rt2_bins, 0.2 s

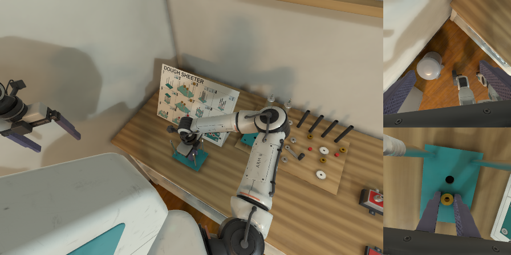R 444 -223 33, 0 0 -100, 64 -77 0, 26. L 509 222 348, 0 0 -100, 0 -100 0, 128. Base. Camera 44 -180 890, 54 -8 -84, -30 -95 -10

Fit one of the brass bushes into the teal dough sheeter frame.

0 128 128 128 128 128 128 180 128 128 128 128 128 128 0 128 128 128
